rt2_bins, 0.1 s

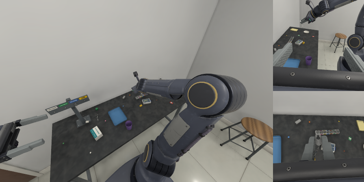R 462 -426 339, 68 -38 -63, -22 -92 32, 14. L 392 110 453, -12 -98 -15, -99 11 5, 110. Base. Camera 36 -54 780, 58 -49 -65, -64 -77 0

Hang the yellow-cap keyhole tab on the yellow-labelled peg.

0 133 149 130 135 124 131 255 128 128 128 128 128 128 0 128 128 128
